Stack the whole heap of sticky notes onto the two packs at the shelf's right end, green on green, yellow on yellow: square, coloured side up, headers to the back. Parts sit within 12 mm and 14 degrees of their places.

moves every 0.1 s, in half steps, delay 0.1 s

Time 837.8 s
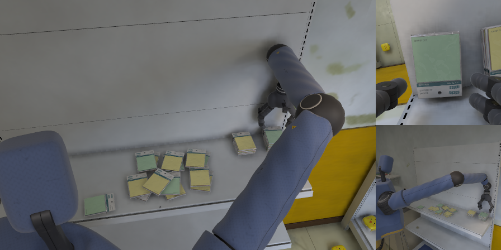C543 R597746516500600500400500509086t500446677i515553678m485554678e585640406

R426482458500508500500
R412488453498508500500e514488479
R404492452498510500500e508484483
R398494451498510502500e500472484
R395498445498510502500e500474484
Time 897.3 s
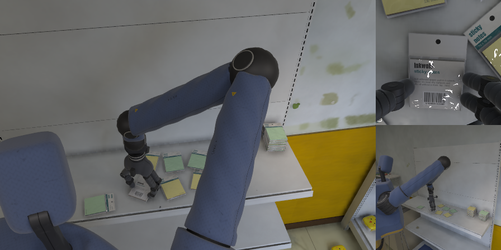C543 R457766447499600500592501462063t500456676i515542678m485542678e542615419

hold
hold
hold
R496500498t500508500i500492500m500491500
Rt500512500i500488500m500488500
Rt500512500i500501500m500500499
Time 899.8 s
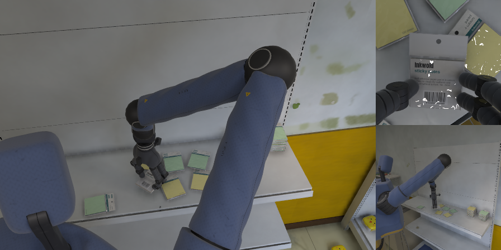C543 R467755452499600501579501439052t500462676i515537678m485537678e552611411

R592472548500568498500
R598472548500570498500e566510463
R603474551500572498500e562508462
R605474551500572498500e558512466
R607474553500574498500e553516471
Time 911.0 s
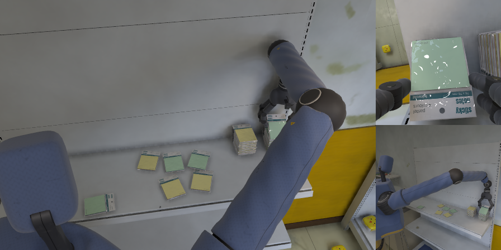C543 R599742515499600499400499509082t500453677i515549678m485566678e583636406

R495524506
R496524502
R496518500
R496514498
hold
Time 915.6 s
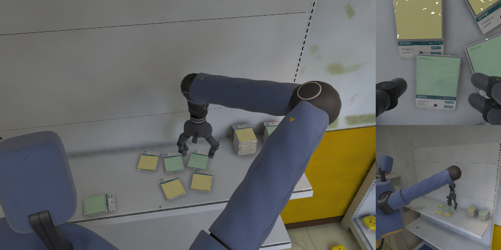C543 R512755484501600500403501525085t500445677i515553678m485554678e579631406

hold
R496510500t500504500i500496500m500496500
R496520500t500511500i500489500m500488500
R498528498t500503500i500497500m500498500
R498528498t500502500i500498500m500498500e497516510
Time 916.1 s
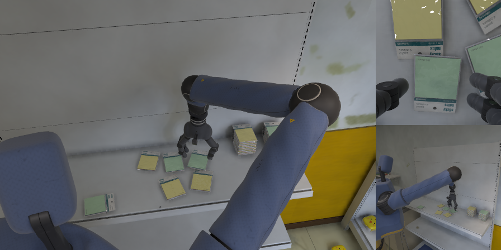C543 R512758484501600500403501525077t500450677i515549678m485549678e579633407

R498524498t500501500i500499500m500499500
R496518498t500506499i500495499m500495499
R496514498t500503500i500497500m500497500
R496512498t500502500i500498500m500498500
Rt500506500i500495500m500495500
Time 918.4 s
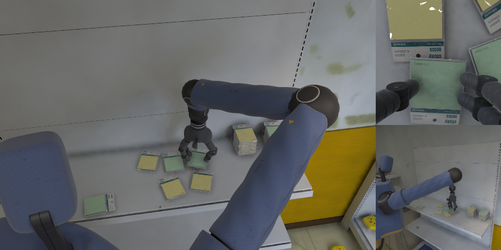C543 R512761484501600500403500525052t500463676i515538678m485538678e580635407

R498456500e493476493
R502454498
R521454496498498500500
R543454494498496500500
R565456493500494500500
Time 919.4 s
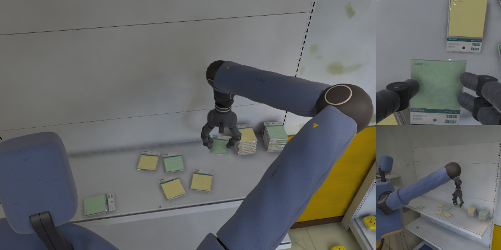C543 R537740482500600500402500518052t500463676i515538678m485538678e590623390

R609488499500490500500e532504465
R608492501500490498500e527506471
R608496507500490498500e522510480
R603498513500490498500e515510488
R594502522500490498500e506512501
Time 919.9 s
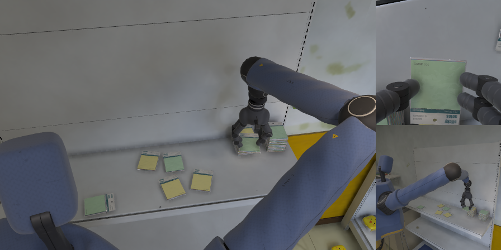C543 R567738482499600500400499508052t500463676i515538678m485538678e598623380

R587504533500492498500e498516516
R575506548500492498500e484518537
R562506563500490498500
R547508571500490496500
R537506574502492496500
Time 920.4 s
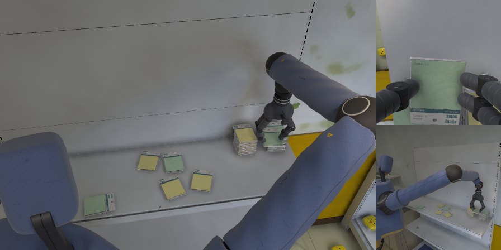C543 R590740492499600499400499499052t500463676i515538678m485538678e596626385

R527506565502494498500
R521504552502496498500
R509506529
R499508510502498498500
R494508497
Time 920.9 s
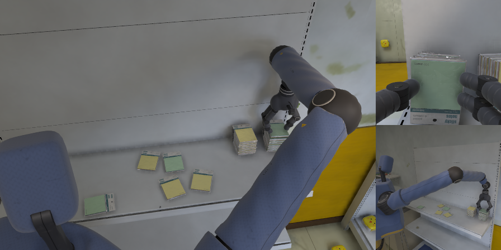C543 R599742508499600499400499494052t500463676i515538678m485538678e588631398

R494506497
hold
R496500500
hold
hold
hold
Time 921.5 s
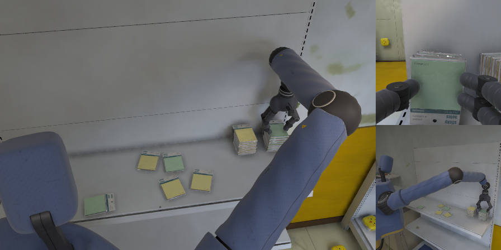C543 R598744508500600500400500493052t500463676i515538678m485538678e588632399

hold
hold
hold
hold
hold
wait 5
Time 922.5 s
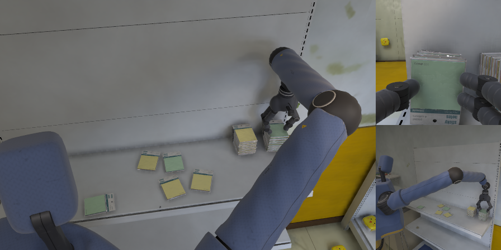C543 R598744508500600500400500493052t500463676i515538678m485538678e588632398

hold
hold
hold
hold
hold
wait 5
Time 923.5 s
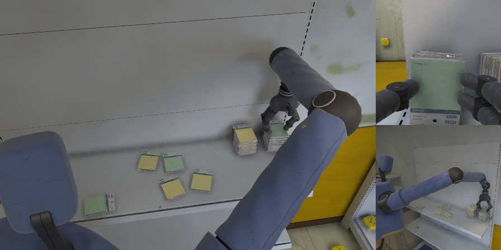C543 R598744508500600500400500493052t500463676i515538678m485538678e588632398

hold
hold
hold
hold
hold
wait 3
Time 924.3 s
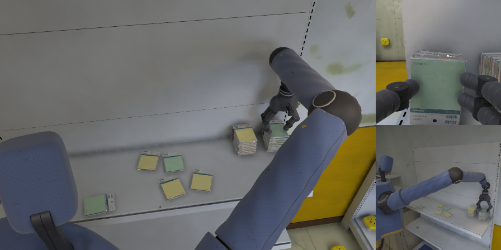C543 R598744508500600500400500493052t500463676i515538678m485538678e588632398

hold
hold
hold
hold
hold
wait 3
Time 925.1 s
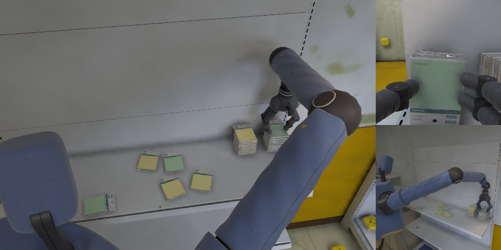C543 R598744508500600500400500493052t500463676i515538678m485538678e588632398

hold
R496498498i500493499
Rt500505499i500495499m500495499
R496494498t500499500i500500501m500500499e489500511
R496488498t500494501i500504501m500504500
R496480498t500493501
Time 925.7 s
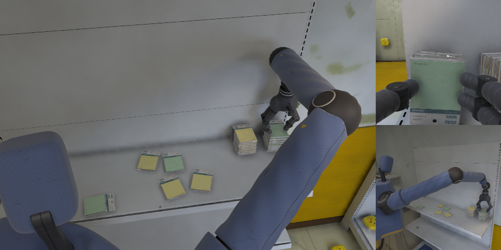C543 R598743508500600500400500493052t500463676i515538678m485538678e588631398

R496474498i500504500m500504501
R496466498t500498500
R492462495m500501500
R477468488500498500500
R456480477
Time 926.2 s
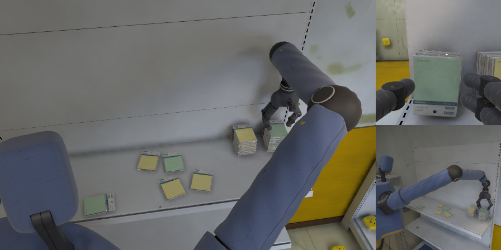C543 R598737508500600500400500493063t500456677i515542678m485542678e586628397

R439490466500496500500
R426496458500494500500
R416504453498492500500
R411510451498492500500e508492485
R403516450500492500500e510494485
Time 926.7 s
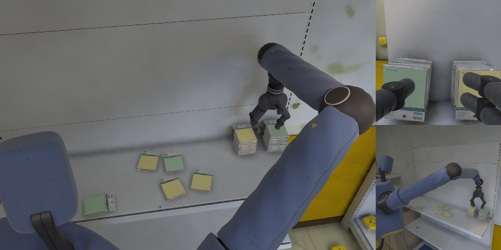C543 R582735499501600500401501489063t500456677i515542678m485542678e590623390

R397520445500492502500e511500487
R397522443498492502500
R395524443498492502500
R392528441500490502500
R392530441500490502500e501510506
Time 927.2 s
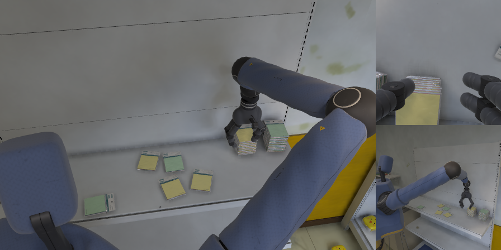C543 R556741485501600500402501482063t500456677i515542678m485542678e592622387

R392530441500492502500e492508515
R392530441498492502500e490512521
R392532441498490502500e487516525
R393532443498492502500e483514528
R395530443500492502500e479514532
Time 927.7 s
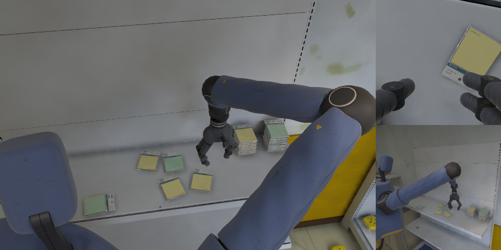C543 R528750470501600500404501473063t500456677i515542678m485542678e590623390

R399528443500492502500e476514534
R403528446500492502500e472516537
R407526450500492502500e468514539
R414522453498492502500
R422518458498492500500
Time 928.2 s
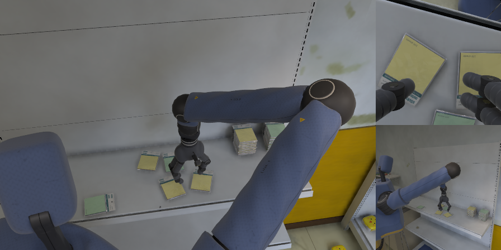C543 R502758456501600501406501466063t500456677i515542678m485542678e581625400

R433516463500494500500
R449514471500496502500
R472514483
R489516493
R498516498
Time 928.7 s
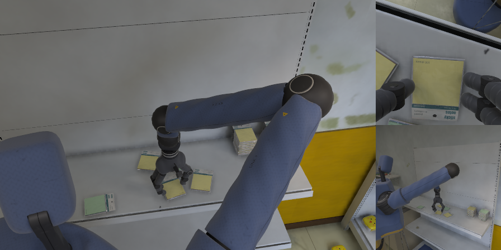C543 R487763448501600500408501462063t500456677i515542678m485542678e574627408

R498512500
hold
hold
R496500500t500504500i500495500m500496500
Rt500512500i500488500m500488500
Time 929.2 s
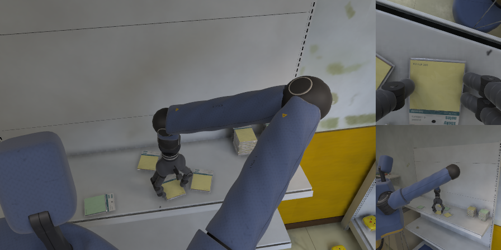C543 R487766448501600500407501462063t500456676i515542678m485542678e574629409

R496502500i500493500m500493500
Rt500504500i500499500m500499500
Rt500504499i500496499m500497499
Rt500508498i500493499m500494499
Rt500511497i500491498m500491498
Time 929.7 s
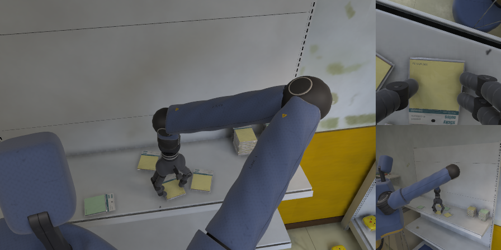C543 R487765448500600500407500462054t500461677i515538678m485537678e574629409

hold
R498504498m500493499
hold
R498502498
R498500498
R498498498
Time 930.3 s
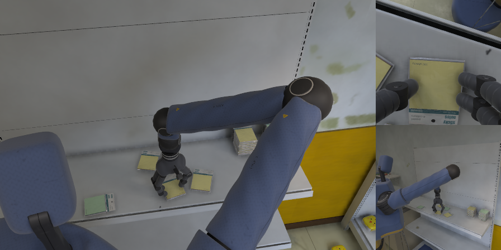C543 R487765448500600500408500462052t500461676i515536678m485536678e575630409

R496492498e496490498
R496486498
R496476500
R500470500
R517466512
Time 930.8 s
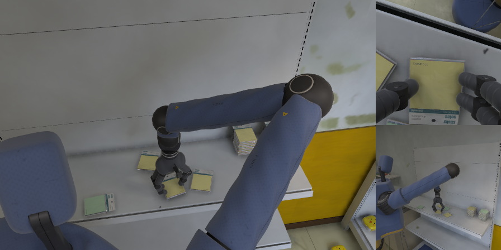C543 R486762448500600500408500462052t500462676i515536678m485536678e574627408

R537464528500504498500
R556462542500506500500
R567462551500506500500e534488463
R578462558500508500500e530488465
R582462563500508498500e527490469
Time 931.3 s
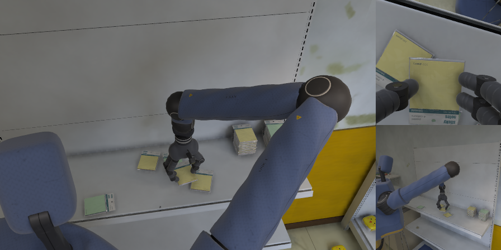C543 R500753458500600500406500466052t500462676i515536678m485536678e580623400

R588464565500508498500e525494472
R591466570500508498500e520496478
R595466572502508498500e518498482
R595470570502508498500e513502489
R593474570500508498500e506504497
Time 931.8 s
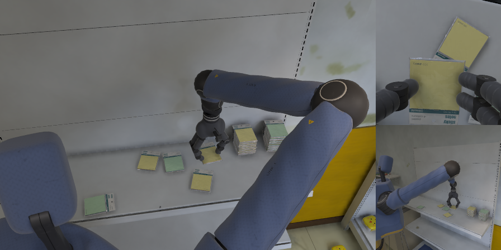C543 R526744476500600500404500473052t500462676i515536678m485536678e586621393

R593480570500508498500e499506506
R590486568502508498500e497510512
R586490565502508498500e494514516
R580494561502508498500e490518521
R571498554502508498500e487520525
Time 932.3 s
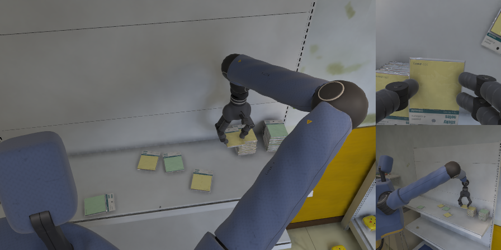C543 R551741494499600499402499480052t500462676i515536678m485536678e586622394

R560502544
R545504535502504496500
R524508519
R504508504
R496506498
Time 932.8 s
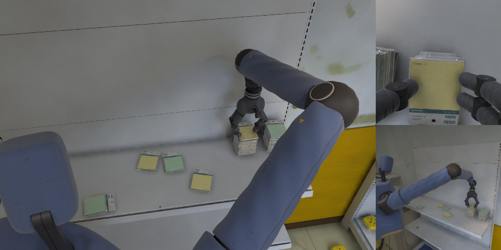C543 R565743504500600500401500484052t500462676i515536678m485536678e584626398

R494504497
hold
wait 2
R496500500500500500500t500510498m500493499
R496498498t500505499i500497499m500497499
R496494498t500498500i500503500m500503500
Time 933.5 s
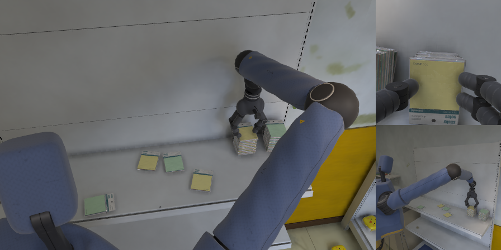C543 R564744504500600500401500484052t500462676i515536678m485536678e585626398

R496488498t500495500i500506500m500506500
R496480498t500494500
R496474498t500496500
R496468498
R492464497
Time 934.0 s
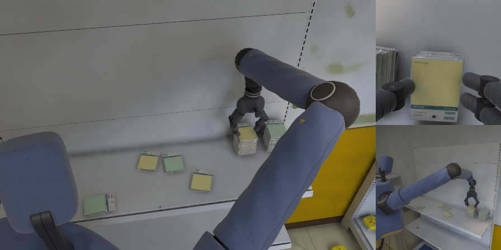C543 R564740503500600500401500484062t500457676i515541678m485541678e584625397

R473474491
R449488485e487492507
R428502478
R412512473
R401524468
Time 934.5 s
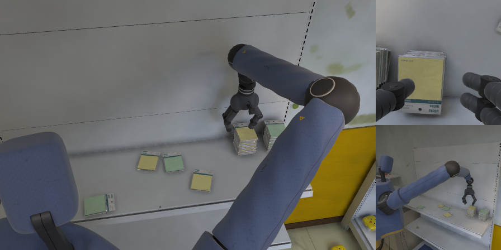C543 R555736501500600500401500484063t500456676i515542678m485542678e583621397

R397530467e488514523
R391536467e481514528
R385540466500498500500
R383544464
R385544464
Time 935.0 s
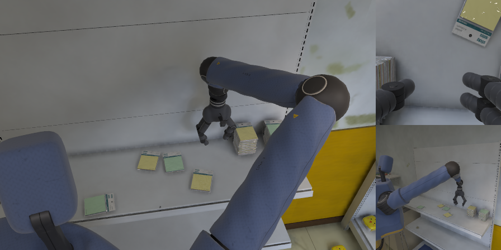C543 R528745493501600500401501484063t500456676i515542678m485542678e579623402

R389544464e470528539
R393542467500498502500e464526540
R399540467e462526540
R409536470
R422528474
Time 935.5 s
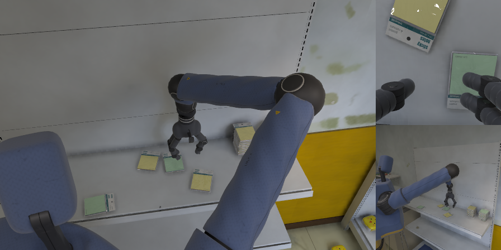C543 R499757485501600500402501483063t500456676i515542678m485542678e569629412

R440524480
R465520488
R486518495
R496514498
R498512500
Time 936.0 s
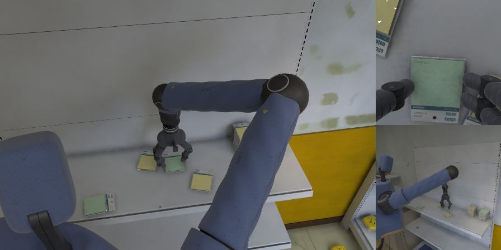C543 R486764481501600500402501483063t500456676i515542678m485542678e564634418

hold
hold
Rt500504500
R496502498t500512500
hold
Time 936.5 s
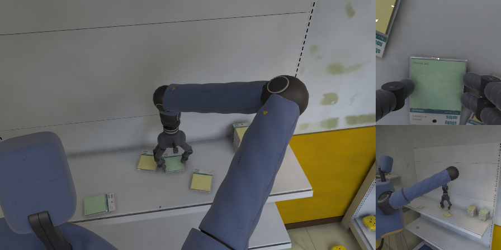C543 R487766481501600500402501482062t500457676i515542678m485542678e564635419

Rt500507500
Rt500501500i500494500m500494500
Rt500503499i500492499m500493499
Rt500504499m500492499
Rt500506498i500493499
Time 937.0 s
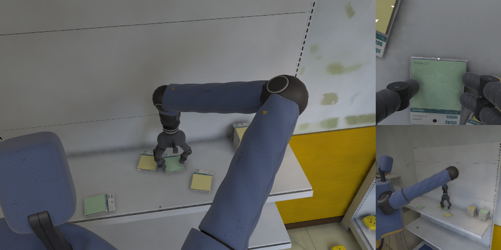C543 R486766481501600501402501482054t500463676i515540678m485540678e564635419

Rm500494500
Rt500507499i500495500m500495500
Rt500508499i500494500m500494500
R498502498t500509498
R498498498
R498494498
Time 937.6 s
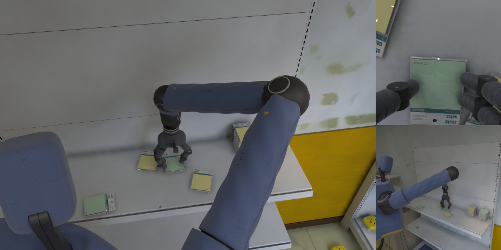C543 R486765481500600500402500482052t500463676i515538678m485538678e565635418

R496488498e492490499
R496476498
R500466498
R520460498
R543458496
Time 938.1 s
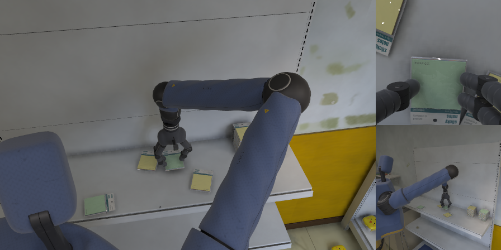C543 R487760481500600500402500482052t500464676i515538678m485538678e564632417

R565456497498502500500
R581454496e545476456
R593452497500504500500e550474449
R597450498e554476445
R603452497500502498500e552482445
